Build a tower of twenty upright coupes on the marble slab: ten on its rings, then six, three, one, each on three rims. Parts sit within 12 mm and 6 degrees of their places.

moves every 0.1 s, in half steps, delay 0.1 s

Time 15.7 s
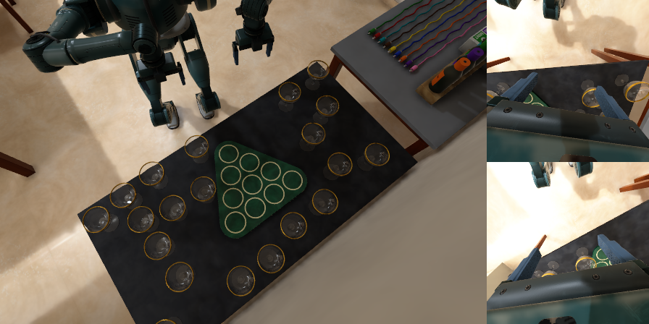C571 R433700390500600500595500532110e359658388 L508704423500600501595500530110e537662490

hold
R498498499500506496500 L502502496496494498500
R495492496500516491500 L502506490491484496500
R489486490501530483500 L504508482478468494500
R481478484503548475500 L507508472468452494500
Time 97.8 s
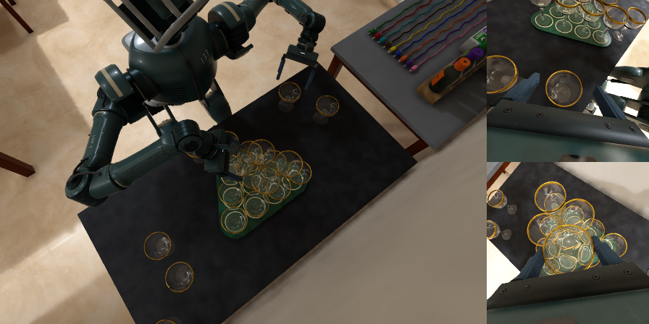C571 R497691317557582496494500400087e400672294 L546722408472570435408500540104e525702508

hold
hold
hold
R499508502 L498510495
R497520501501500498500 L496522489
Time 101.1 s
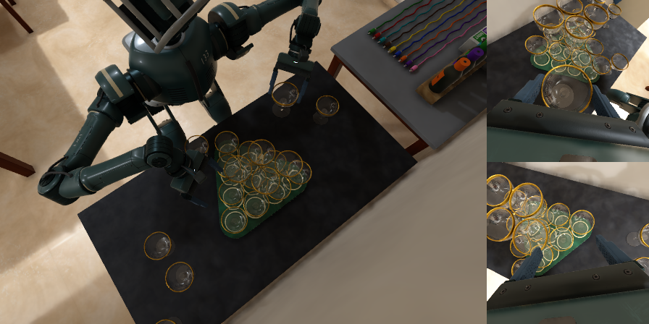C571 R473697297548585478458500409104e375677298 L531691372475571434406500535087e561679474

R418546435504536506500 L467428420
R418546435504536506500e439518526 L467430420500496500500
R418546435504536506500e444512529 L466440418
R420546436505536504500 L463452414498496499500
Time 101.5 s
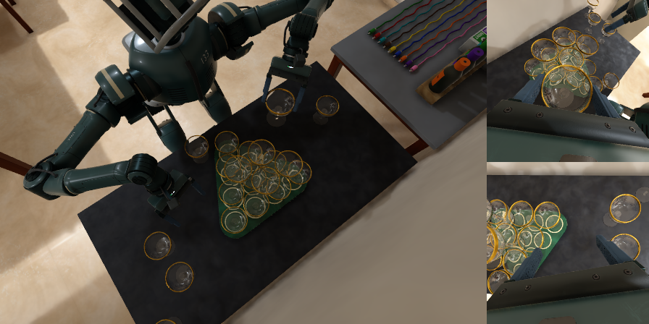C571 R456706283537587469436500423104e362681303 L524676355477571434405500532087e564663453

R418546435505536504500 L460468406498496499500
R420546436505536504500 L457478400499496502500
R424542440503532504500 L457488398499496502500
R434538449503530504500 L458492396498494499500e468458403
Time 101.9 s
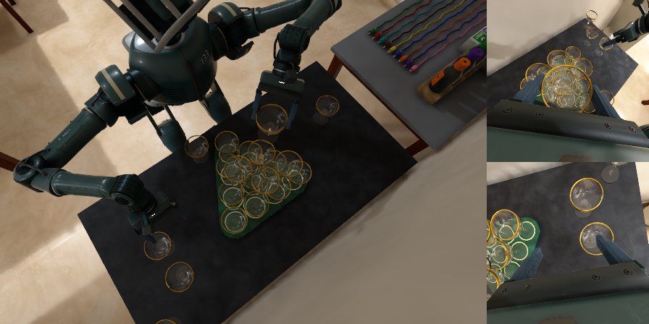C571 R439716269526590464418501442104e353684309 L515670335479571433405499530087e561654432

R451526464503522504500 L458494396e461464404
R471516477502512501500 L457492398500496500500e454470405
R486508487500506500500 L457494398500494500500
R493504492 L457494398
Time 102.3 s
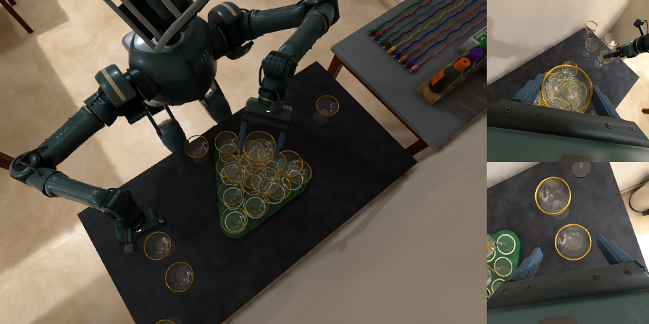C571 R430721262520591463411501454104e351685311 L507669313481571433404500526087e552647411

L461504404497496501500
L469518417499496502500
L477542441
L487564463498498499500
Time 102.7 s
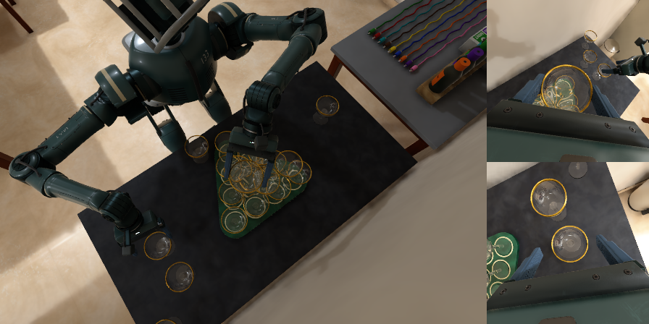C571 R430722261520590462411501455104e351685311 L498671294483571432403499524087e542648396

L497582483
L500586496500500500500
L501566503
L501540503e504506500
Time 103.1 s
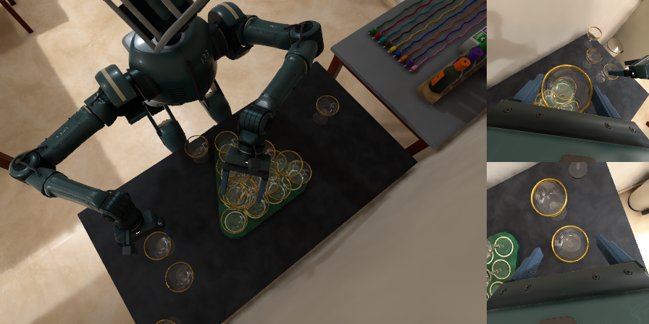C571 R430722261520590462411501455104e351685311 L497687290484571431403500523087e544653393

R499500502500502500500 L499520502
L499508502
R500500500
L502500501
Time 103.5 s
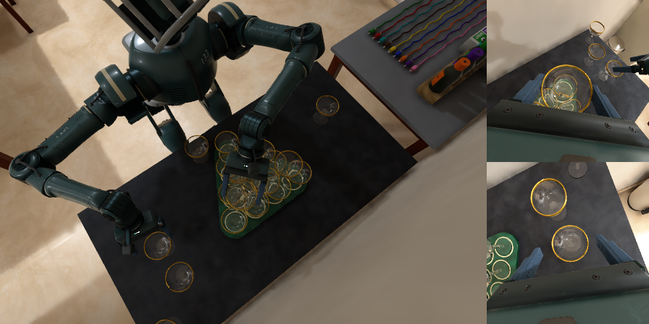C571 R430722261519590462411500455104e351685311 L497691291484571431403500523087e544653394

L500500500
hold
R500502500 L500500500
R501512498 L500508500
R502524496 L499520502
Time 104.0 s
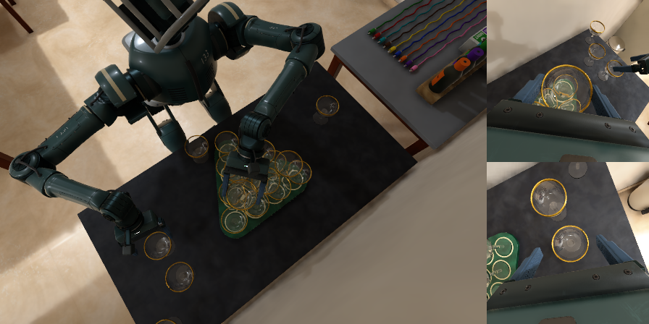C571 R430722261520590462411501455104e351685311 L497692291484571431403500523087e544653394

R503540493 L497534501
R503548493499498502500 L497542501
R503550495 L497546501
R502544496 L499540502
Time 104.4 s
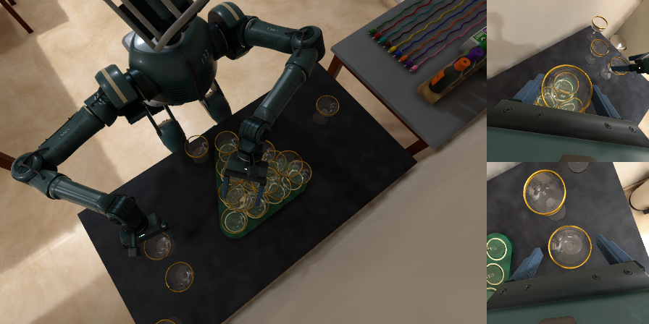C571 R430732260519591462411500455104e351687310 L497700291484571431403500523087e545656393

R500530500 L499532502
R500518500500500500478 L500522500
L500516500
R500504500 L502510501
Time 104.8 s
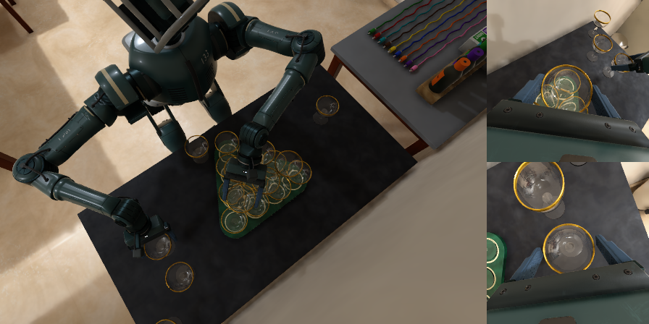C571 R431736259519591462411500455093e351688310 L497706291484571431403500523087e546658392

hold
L500502500501500498512
R500500500 L500502500
hold
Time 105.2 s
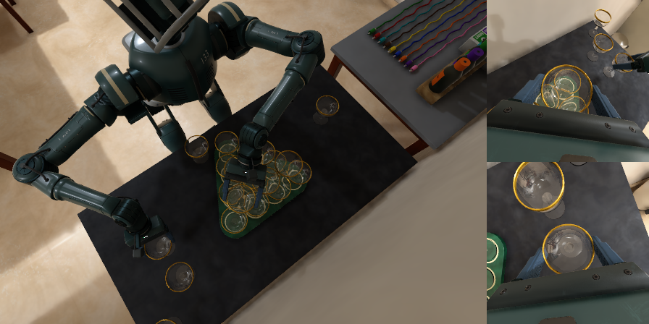C571 R431736259519591462411500455086e351688310 L497706291484571431403501523087e546658392

R500498500
hold
hold
R500496500
R500484500 L500498500
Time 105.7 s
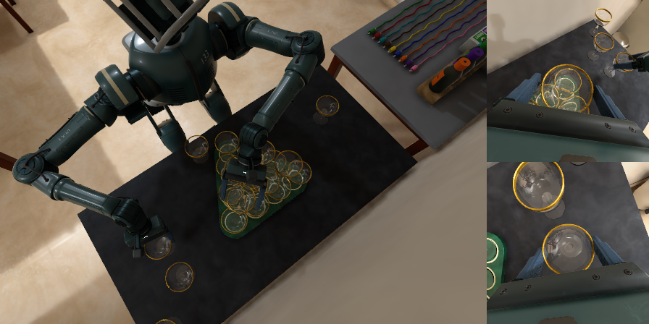C571 R430736259519591462411500455086e351688310 L497706291484571431403501523099e546658392

R502468501 L500496500
R506446507 L500484500
R513428515500498500500 L502470501
R524418529500496500500 L509454509500498500500
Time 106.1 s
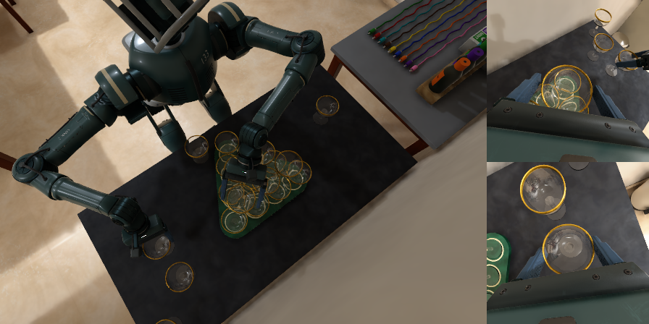C571 R432726261519591462411500454086e352686310 L497703291484571431403501523099e545657392

R537418544500494500500 L518446522500494500500
R548422558500494500500e533476478 L535454543500490500500
R555428566500492500500e538470476 L551470561499484502505e531470566
R558430569500492500500 L565488577499480502500e537476581
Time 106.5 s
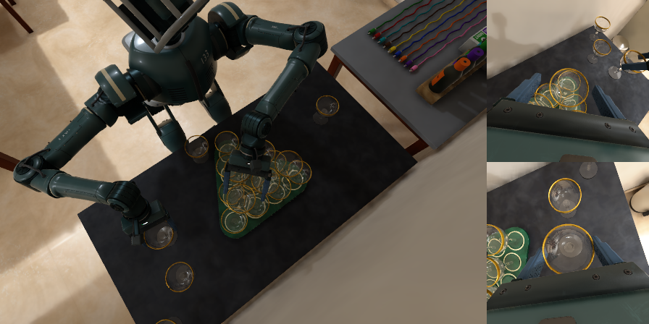C571 R439712270520591463413500451086e358681305 L502694297488571431402501518099e549652402

R558430569500492500500 L571498584500480500500e539486587
R556432569500490500500 L574504588500480500500e541498592
R556430569500490500500 L575504589502478501500e535502594
R556432569501492498500 L575506589502478501500
